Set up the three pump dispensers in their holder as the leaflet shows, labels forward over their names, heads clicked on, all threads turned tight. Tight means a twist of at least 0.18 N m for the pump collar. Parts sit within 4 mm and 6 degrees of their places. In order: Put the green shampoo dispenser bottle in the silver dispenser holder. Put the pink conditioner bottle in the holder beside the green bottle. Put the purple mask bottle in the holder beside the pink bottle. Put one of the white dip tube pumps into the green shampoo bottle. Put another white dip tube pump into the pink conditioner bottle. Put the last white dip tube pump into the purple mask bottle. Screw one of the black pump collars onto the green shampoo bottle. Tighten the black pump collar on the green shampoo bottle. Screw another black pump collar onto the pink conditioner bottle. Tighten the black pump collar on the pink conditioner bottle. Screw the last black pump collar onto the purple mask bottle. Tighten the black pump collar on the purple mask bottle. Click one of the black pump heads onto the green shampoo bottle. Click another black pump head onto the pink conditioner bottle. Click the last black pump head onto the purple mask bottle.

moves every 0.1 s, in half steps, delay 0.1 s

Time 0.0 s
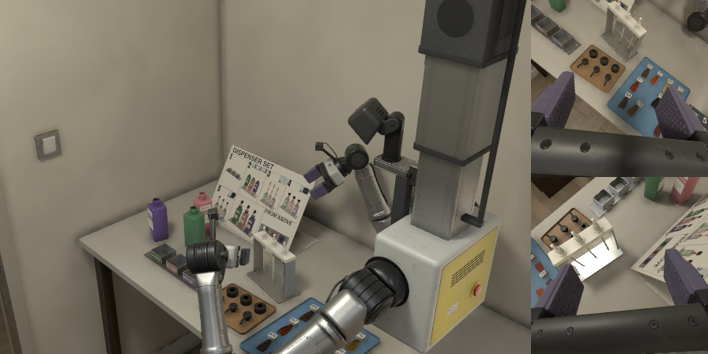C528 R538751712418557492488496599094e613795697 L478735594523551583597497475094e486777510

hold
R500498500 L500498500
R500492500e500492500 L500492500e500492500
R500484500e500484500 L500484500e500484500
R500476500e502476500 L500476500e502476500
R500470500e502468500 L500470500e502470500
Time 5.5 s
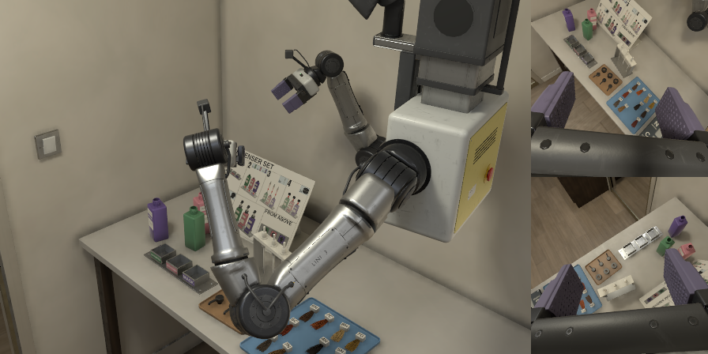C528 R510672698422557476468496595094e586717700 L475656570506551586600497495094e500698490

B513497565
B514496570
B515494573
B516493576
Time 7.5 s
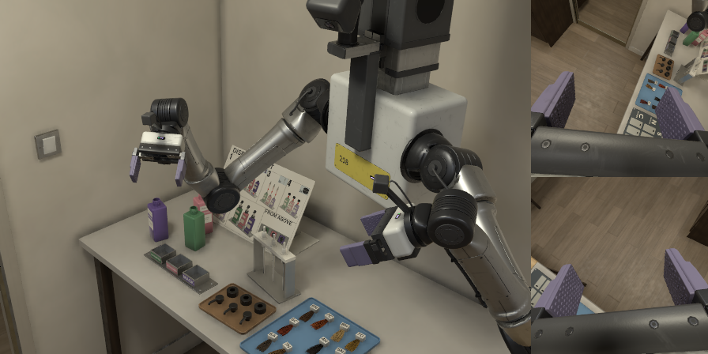C528 R440672568493557418400496506094e466716637 L545656488422551538542497591094e632698482

B501490550
B501492545
B501493539
B500494533
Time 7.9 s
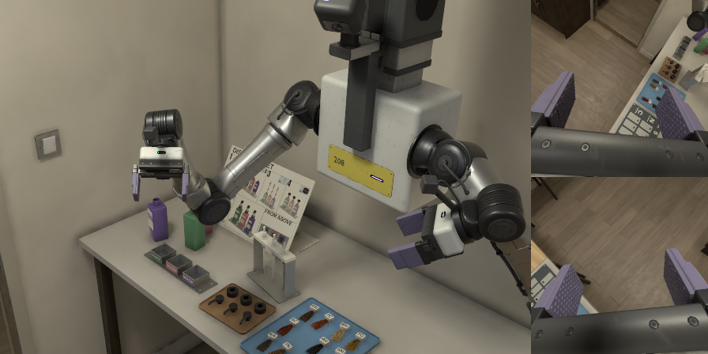C528 R445672551506557418401496491094e462716623 L562656487418551525528497596094e647698494

B500496527
B500497521
B500498515
B500499508
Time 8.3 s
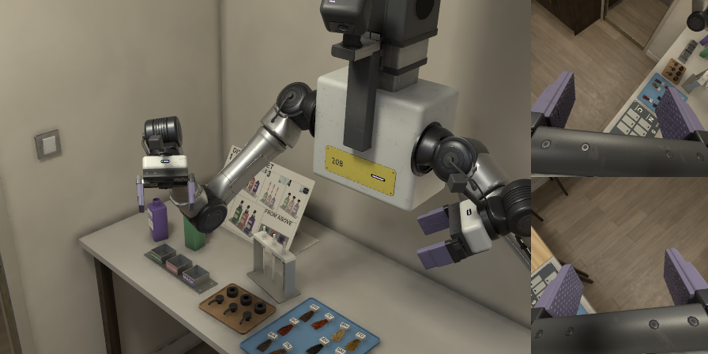C528 R449672543511557419401496483094e461716618 L570656488416551519521497598094e654698499

hold
hold
hold
hold
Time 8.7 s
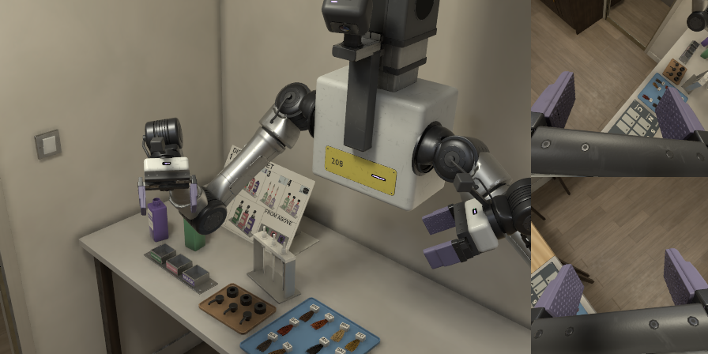C528 R450672541513557419402496482094e460716616 L572656488416551518519497598094e655698501

R501504512504496502482
R500510528508494502500
R497524554512492501500
R498538576514490503500e478512575
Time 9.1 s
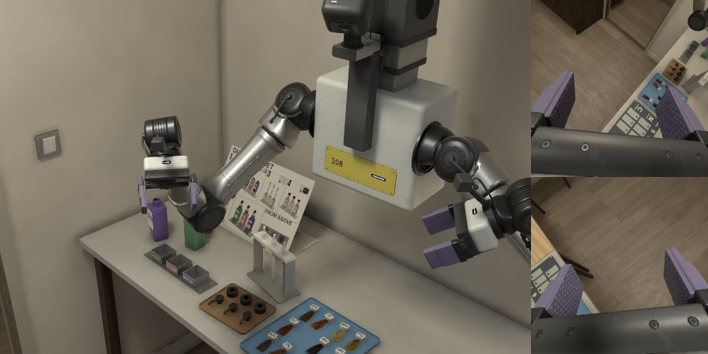C528 R450675548515562423403496478094e459717621 L572656488416551518519497598094e655698501

R497546594516488505500e461502626
R494550605516488505500e459492655
R494554607514488503500e477490654
R498556606514488503500e491484653
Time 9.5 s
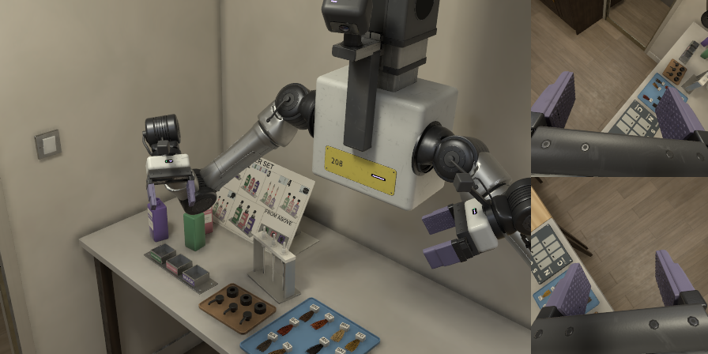C528 R449686570519571432405496469076e452717651 L572656488416551518519497598094e655698501

R498554606514490503500e506486642
R496554606514490503500
R496554604512490503500
R494556605512490505500e541480624
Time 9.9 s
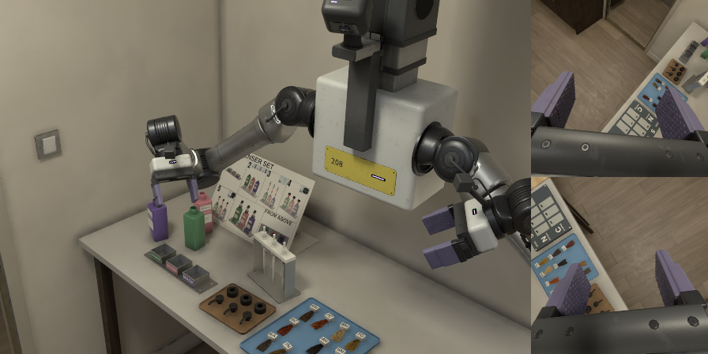C528 R449696590521577440407496462076e454715674 L572656488416551518519497598094e655698501

R494556605514490505500e547476618
R494554605514492505500
R496556602512492505500
R496558604512490505500
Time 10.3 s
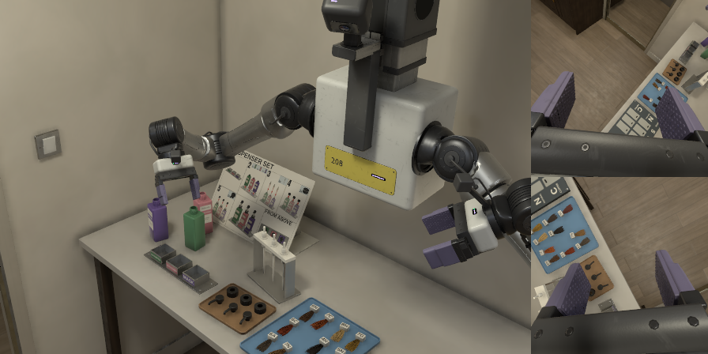C528 R447710616522584450411496455076e469713702 L572656488416551518519497598094e655698501

R494558607512490505500e574502566
R494558607512492505500e570480574
R494558605512492505500e565460579
R494558605512492505500e568470562
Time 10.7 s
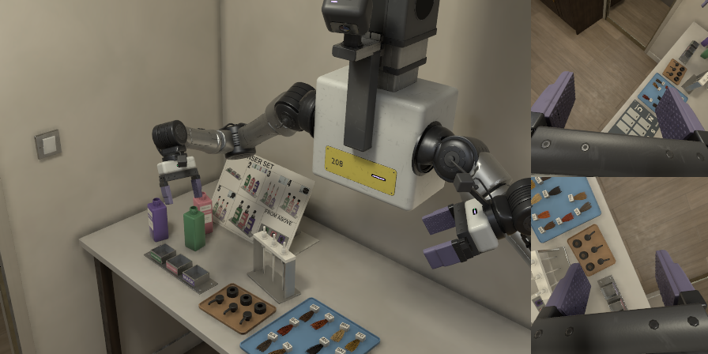C528 R446723639522589459414497448076e485709718 L572656488416551518519497598094e655698501

R494558605512492507500
R496558604512492507500
R494560605512492505500
R494560605512492505500
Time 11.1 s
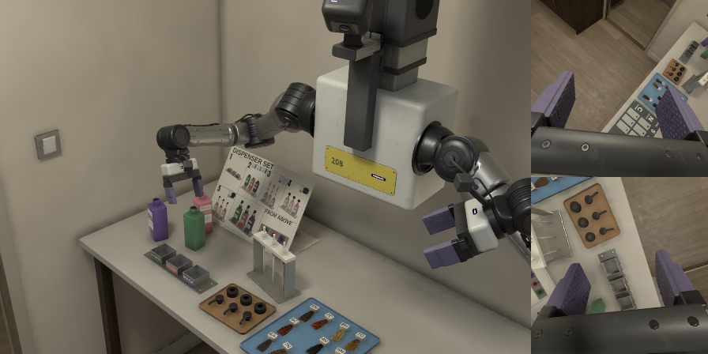C528 R445735663520593468418497443076e499707726 L572656488416551518519497598094e655698501

R494558603512492507500
R496558604512492507500
R494560603510492507500e546504507
R494560603510492507500
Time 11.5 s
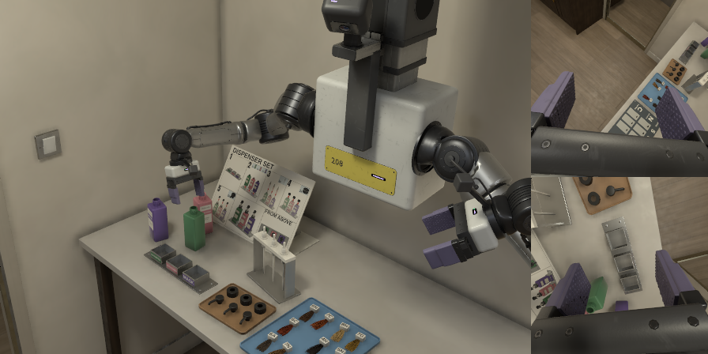C528 R443748686516596477422498437076e510706730 L572656488416551518519497598094e655698501

R496560602513492509500
R494560603513490509500
R494562603511490509500e520506499
R494562599511492509500e519524487
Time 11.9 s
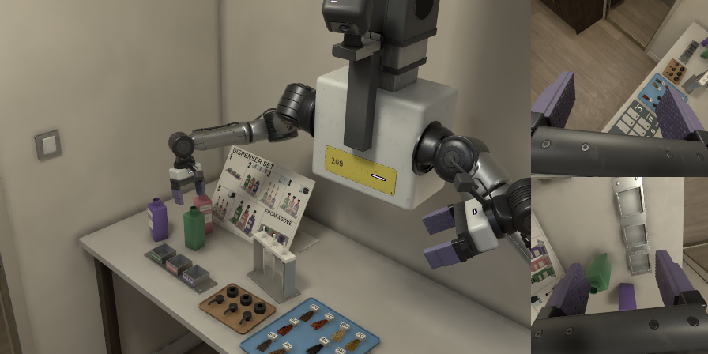C528 R442761708511598486427498431076e516705731 L572656488416551518519497598094e655698501

R496566598513492509500e513522487
R493566597513490509500
R493564589513490511500
R494558572511492511500
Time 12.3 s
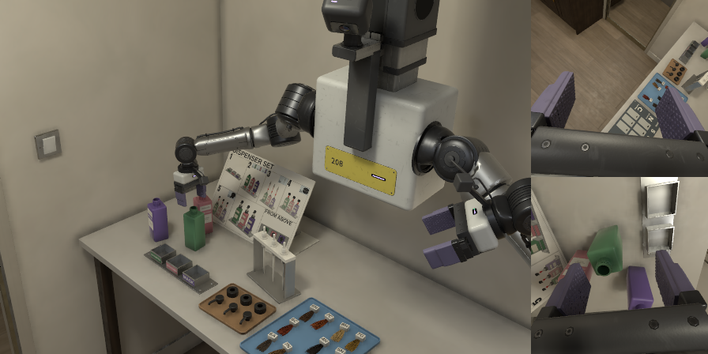C528 R441773728506600494432500427076e517708729 L572656488416551518519497598094e655698501

R497548548509494510500
R497532524506494506500
R498518508
R498506500502500502500
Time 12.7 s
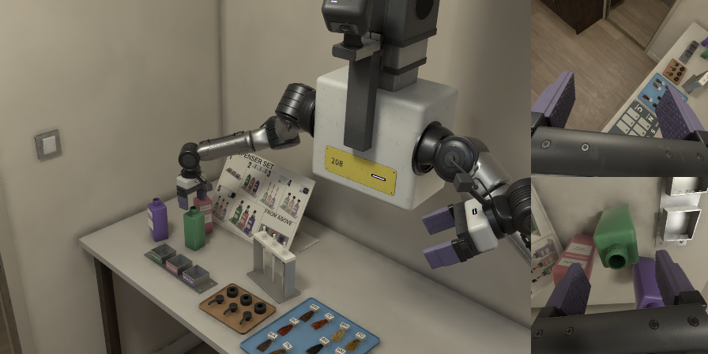C528 R440782737501600500436500423076e517709728 L572656488416551518519497598094e655698501

hold
hold
R500512500
R500526502
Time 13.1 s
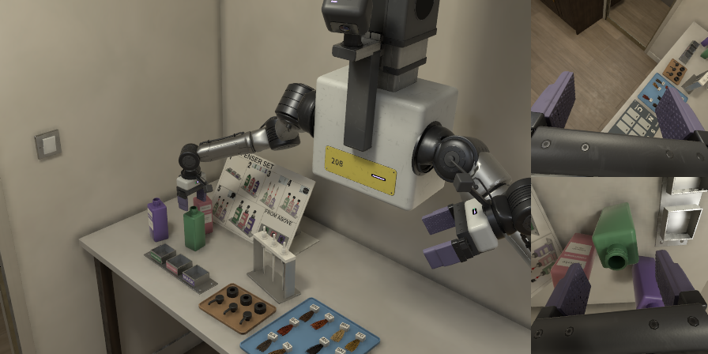C528 R440782737500600500436500423076e517710728 L572656488416551518519497598094e655698501

R502544502500498500500
R502556502500496500500
R502558502
R500552500
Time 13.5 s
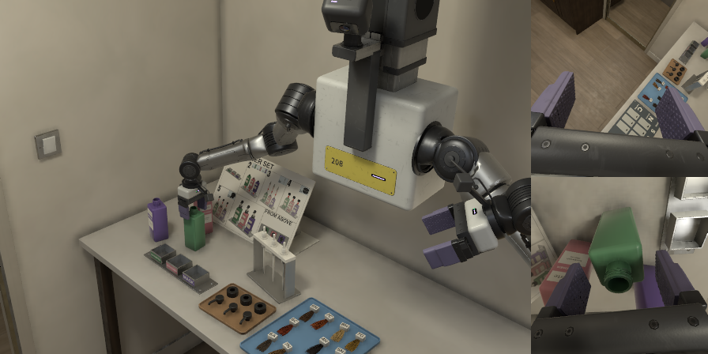C528 R440793737500600500437500422076e515713725 L572656488416551518519497598094e655698501

R500538500
R500522500
R500510502
hold
